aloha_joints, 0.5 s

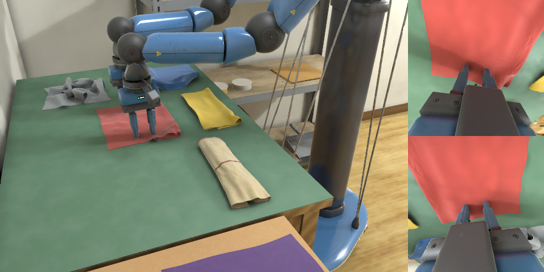R joints -13 31 63 0 -94 -77, 603 -95 818, 0 0 -100, 100 0 0, 33. L joints -14 33 60 1 -94 -76, 603 84 819, -3 0 -100, -100 0 3, 35. Torso joints 687. Base. Camera 767 962 1312, -31 -81 -50, -93 36 -2
[-0.243, 0.568, 1.047, 0.009, -1.640, -1.330, 0.37, -0.225, 0.538, 1.097, 0.005, -1.637, -1.342, 0.35, 0.687, 0.000, 0.000, 0.000]

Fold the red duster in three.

[-0.244, 0.569, 1.033, 0.009, -1.627, -1.329, 0.37, -0.224, 0.537, 1.087, 0.005, -1.625, -1.342, 0.37, 0.687, 0.000, 0.000, 0.000]
